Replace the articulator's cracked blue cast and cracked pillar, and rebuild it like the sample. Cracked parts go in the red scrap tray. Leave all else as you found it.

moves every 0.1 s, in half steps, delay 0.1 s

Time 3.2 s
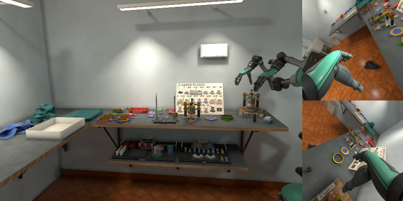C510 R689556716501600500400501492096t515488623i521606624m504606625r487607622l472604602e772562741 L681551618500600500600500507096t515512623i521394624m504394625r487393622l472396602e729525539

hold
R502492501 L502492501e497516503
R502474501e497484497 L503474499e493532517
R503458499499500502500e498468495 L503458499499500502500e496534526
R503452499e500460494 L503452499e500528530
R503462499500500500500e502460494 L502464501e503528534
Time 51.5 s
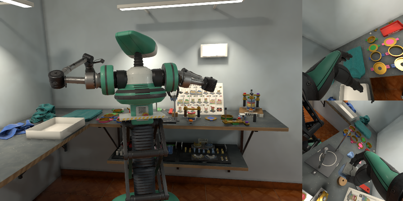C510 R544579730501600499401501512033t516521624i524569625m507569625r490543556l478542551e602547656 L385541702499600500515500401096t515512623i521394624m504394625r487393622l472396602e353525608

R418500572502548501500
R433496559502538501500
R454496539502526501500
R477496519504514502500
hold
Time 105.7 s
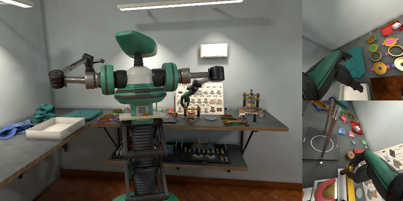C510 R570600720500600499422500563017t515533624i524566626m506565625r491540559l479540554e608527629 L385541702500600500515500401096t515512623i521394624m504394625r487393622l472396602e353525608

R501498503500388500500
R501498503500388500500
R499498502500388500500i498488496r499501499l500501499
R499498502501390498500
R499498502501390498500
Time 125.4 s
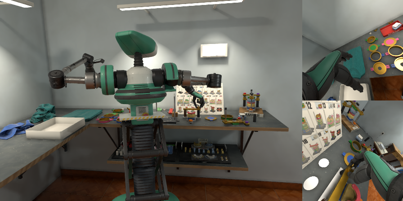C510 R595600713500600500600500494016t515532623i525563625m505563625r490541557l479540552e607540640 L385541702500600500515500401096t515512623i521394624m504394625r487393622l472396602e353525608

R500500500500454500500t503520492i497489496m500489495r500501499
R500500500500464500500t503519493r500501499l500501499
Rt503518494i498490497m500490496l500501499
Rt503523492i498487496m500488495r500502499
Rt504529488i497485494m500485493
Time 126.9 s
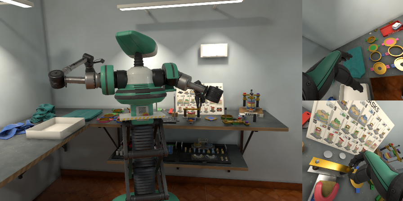C510 R596600713500600499541501591016t515532624i525564625m506564625r490543556l478542550e597556607 L385541702500600500515500401096t515512623i521394624m504394625r487393622l472396602e353525608

R501500498502396501500e504502510
R501500498500398500500t503518494i497488496e503532536
R500500500500396500500
R500500500499390502500
R500500500499386502500
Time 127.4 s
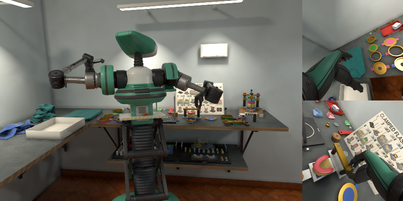C510 R596600713501600500453500588017t515532624i524564625m506563625r490543556l478542550e598558611 L385541703500600500515500401096t515512623i521394624m504394625r487393622l472396602e353525608

R500500500500384500500
R500500500500384500500
R499500502500386500500
R499500502500386500500e518412605
R497500501501386498500
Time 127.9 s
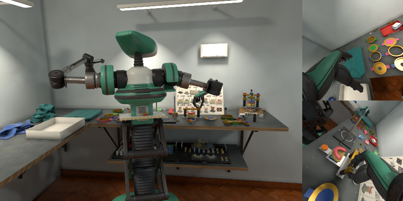C510 R596600714500600500400500509017t515531624i524563625m506563625r490543556l478542550e606548635 L385541703500600500515500401096t515512623i521394624m504394625r487393622l472396602e353525608

R497500501501386498500
R497500501500386500500
R497502501500394500500e479434578
R496502498500412500500
R496502498500440500500
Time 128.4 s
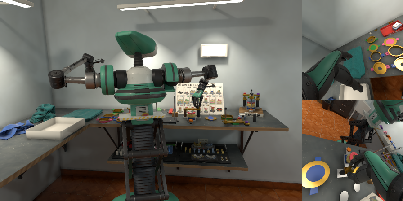C510 R596600714500600500437500422017t516531624i524563625m506562625r490543556l478542550e603525659 L385541703500600500515500401096t515512623i521394624m504394625r487393622l472396602e353525608

R498502499500470500500t500519493m500492496
hold
hold
R498500499
hold
Rt499515496i499492498m500494498
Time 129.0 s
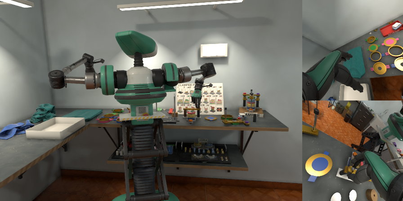C510 R596600714500600500460500408017t516530624i523563625m506562625r490543556l478542550e602523662 L385541702500600500515500401096t515512623i521394624m504394625r487393622l472396602e353525608

R498500499500502500500t500505499i500497500m500498500
R498500499500508500500t500499500i500501500m500501500
R500500500500530500500t500499500m500501500
R502496501502556501500t500499500i499502500m500502500
R504490502502586501500t500499500i500502500m500503500
R504486500500604500500t500495500i500506500m500507500r500499501l500499501
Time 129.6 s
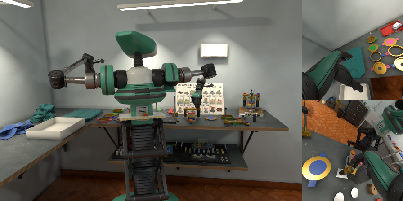C510 R596600714501600500443500418021t516527624i524565625m506563625r490543556l478542550e603525660 L385541703500600500515500401096t515512623i521394624m504394625r487393622l472396602e353525608

R504486495499614502500t499495500i500506500r500499502l501497503e517596401
R502490494499616502500i500504500m500505500r500498506l500499504e504608391
R503494493500618500500r500499504l500499503e490602392
R502496496500618500500r500498506l500500506e478590396
R500496496500618500500r500499505
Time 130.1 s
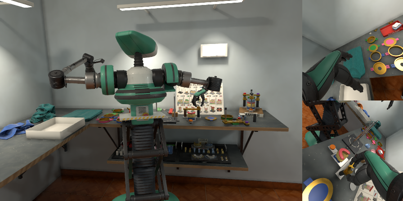C510 R596598713500600500400500500033t516523624i524571625m506570625r490541560l478540554e606547636 L385541702500600500515500401096t515512623i521394624m504394625r487393622l472396602e353525608

R500498496499618502500
R498500495499618502500e461544406
R497500497499618502500r500500501l501500501
R497500497500618500500
R496500498500618500500
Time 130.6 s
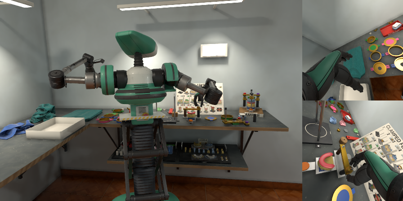C510 R596597712500600500449501586033t515523624i524571625m506571625r490540565l478539559e598561612 L385541702500600500515500401096t515512623i521394624m504394625r487393622l472396602e353525608

R496500500500616500500
R495500502500616500500
R495502502500618500500
R497502503500620500500
R497502503499618502500e530504586
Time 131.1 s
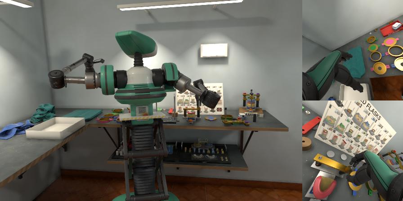C510 R595597712500600500546500589033t515523624i524571625m506571625r490540566l479539560e593565607 L385541702500600500515500401096t515512623i521394624m504394625r487393622l472396602e353525608

R498502504499618502500
R499506502497612501500e533482615
R501506503496606500500e537452615
R501512503494598500500e548400609
R506516500494590500500e544372598
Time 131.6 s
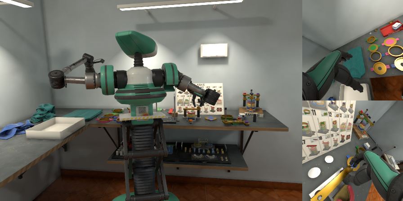C510 R594598714499600502599501511033t515523624i524571625m506571625r490540566l479539560e600563631 L385541703500600500515500401096t515512623i521394624m504394625r487393622l472396602e353525608

R508512497496564498500e525402566
Re507456531
R503500497497508501500
hold
hold
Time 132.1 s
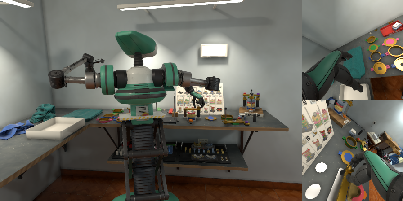C510 R595601714500600501594500467033t515523624i524571625m506571625r490540566l479539560e605545645 L385541703500600500515500401096t515512623i521394624m504394625r487393622l472396602e353525608

R500498500t500504500i500496500m500497500
R499496502498498499500t500505500i500495500m500496500e504480506
R500498500498500499500i500495500m500496500e503476508
R498500499t499504500i500495500m500496500e502484505
Rt499504500i500495500m500496500e501492503
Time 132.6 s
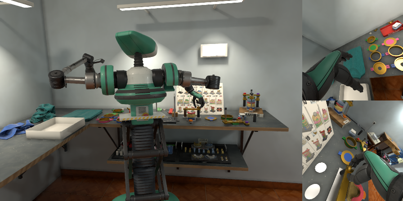C510 R595600713500600500594500467025t516527624i524567625m506567625r490540566l479539560e606542646 L385541702500600500515500401096t515512623i521394624m504394625r487393622l472396602e353525608

R500500500500494500500t500504500i500499500m500496500
R497500501500476500500t500501500i499497499m501500500
R496500500499452502500t501508497i499494498m500497498r500500499l500500499
R496502498501420503500t502516495i498489497m500493497r500500497l500500497e490558418
R497502497502396501500t502518493i498487496m499490496
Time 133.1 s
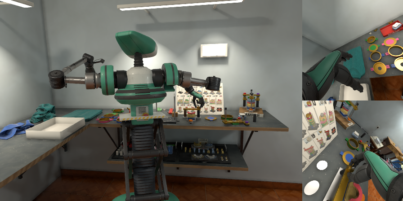C510 R595600714500600499598500482020t515531624i524566626m506566625r490540566l479539559e606546642 L385541703500600500515500401096t515512623i521394624m504394625r487393622l472396602e353525608

R500500496503382499500t502516495r500500497
R502498496501378498500i498486496r500500497l501501498
R502498496501378498500l501501498e461518384
R500498496501380498500r499500497l501501498
R499500497503384499500t501516494r499500497l500500498e481482436
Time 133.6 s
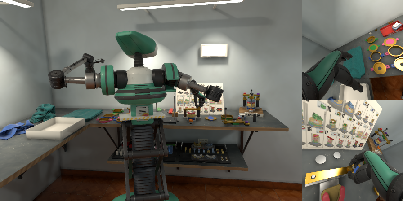C510 R595601713499600498570502571016t516533623i523566626m505564624r491540561l479540555e599557613 L385541702500600500515500401096t515512623i521394624m504394625r487393622l472396602e353525608

R501500498502390501500
R501498498502394501500r500501497l500500498
R501498498502398501500e502512516
R501498498502396501500e499546540
R500498500501388503500t501516495r500501499l500501499
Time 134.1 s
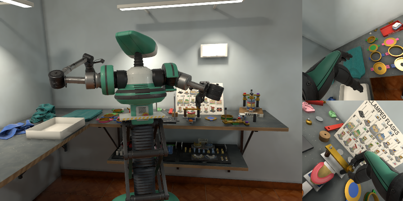C510 R596601713501600499484501599016t515533623i523566626m505564625r490541557l479540553e598554606 L385541703500600500515500401096t515512623i521394624m504394625r487393622l472396602e353525608

R500498500501380503500
R499498502501378503500
R499498502500380500500r500501499l500501499
R499498502500380500500
R498498504500380500500
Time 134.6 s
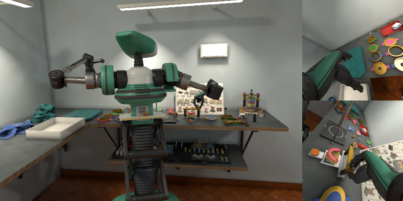C510 R596601713500600500408500539017t514532624i523565626m505563624r490542556l478542551e604553626 L385541703500600500515500401096t515512623i521394624m504394625r487393622l472396602e353525608

R498498504500380500500e513396611
R497498503502380501500
R496498500502380501500
R496498500500388500500t501518493i499488496m501494497r499501500e478420586
R496500498500404500500t501516494i499489496m501495498
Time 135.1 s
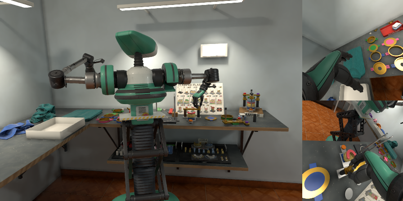C510 R596600714500600500420500440016t515532624i523564626m505562624r490542556l478542551e605529654 L385541703499600500515500401096t515512623i521394624m504394625r487393622l472396602e353525608

R496500498500430500500t501516495i499490497
R497498497500462500500
Rt501519494i498489497
hold
hold
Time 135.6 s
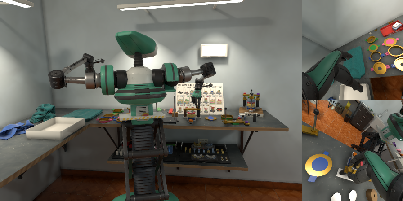C510 R596600714500600500461500408017t515531624i524564625m506562624r490543556l478542551e602522663 L385541703500600500515500401096t515512623i521394624m504394625r487393622l472396602e353525608

Rt501517494i499491497
R498498499500508500500t500507498i499496499m500498499
R500498500500532500500t500499500i500501500m500501500
R500494500502558501500t500499500
R502490501502586501500t500499500i500502500m500502500
R503486499500606500500t501499500i500502500m500502500
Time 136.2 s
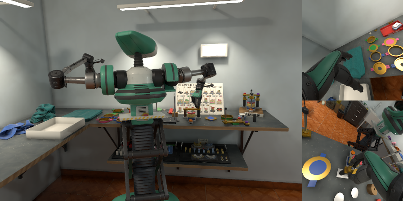C510 R596600714500600499443500418020t514529624i524565626m507564625r490543556l478542551e603524660 L385541703500600500515500401096t515512623i521394624m504394625r487393622l472396602e353525608

R503486497500616500500t501496500i500505500m500505500e518606397
R502490496500618500500t501495500i500505499m500505500r500499502l500500503e504618391
R503494493500618500500t500495500m500505500r500498506l501498505e489608394
R502496494500618500500i500502500m500503501r500499504l501497506e478590396
R500496496500618500500r500499506l500499503
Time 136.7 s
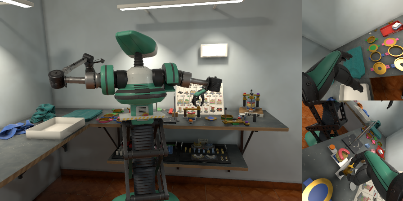C510 R596597714500600500400500501031t515524624i524571625m507569624r490542558l478542553e606547637 L385541702500600500515500401096t515512623i521394624m504394625r487393622l472396602e353525608

R500496496500618500500r500499505l500500502
R498500495499618502500i500499500l500500502
R497500497499618502500r500500502e463528418
R496500498500616500500r500500501
R496500498500616500500l501500501
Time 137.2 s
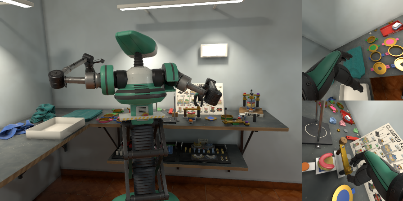C510 R596597713500600499449501586033t515523624i524571625m507571625r490540565l478540558e597562613 L385541702500600500515500401096t515512623i521394624m504394625r487393622l472396602e353525608

R496500500500618500500
R496500500500618500500
R495500502500618500500l500499501
R497502503500618500500
R498502506500618500500
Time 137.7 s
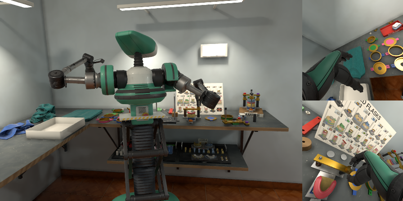C510 R595597712500600500546500589033t515523624i524571625m507571625r490540566l479540559e593566607 L385541702500600500515500401096t515512623i521394624m504394625r487393622l472396602e353525608

R498504504498616499500
R499504502496604498500e528490605
R501504503496588500500e528474594
R501506503496578500500e543426585
R502512501497578501500e547386584
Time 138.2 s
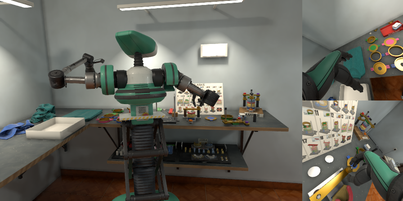C510 R594598713500600501599500517033t515523624i524571625m507571625r490540566l478539560e599565630 L385541703500600500515500401096t515512623i521394624m504394625r487393622l472396602e353525608

R504514500497576501500e539366583
R505510498497554501500
R503504499498524499500
hold
hold
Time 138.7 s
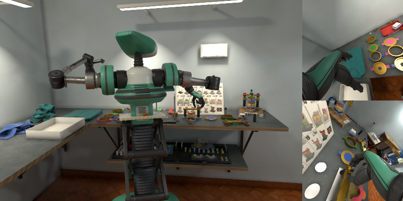C510 R595600714500600500594500467033t515523624i524571625m507571625r490540566l478539560e606543645 L385541703500600500515500401096t515512623i521394624m504394625r487393622l472396602e353525608

R501498498499500502500t500501501i500498500m500497500
Rt500507501i500495500m500495500e501496498
R501500498t501504500i500495500m500495500e502488501
Rt500506500i500495500m500494500e501486503
Rt500505500i500495500m500495500
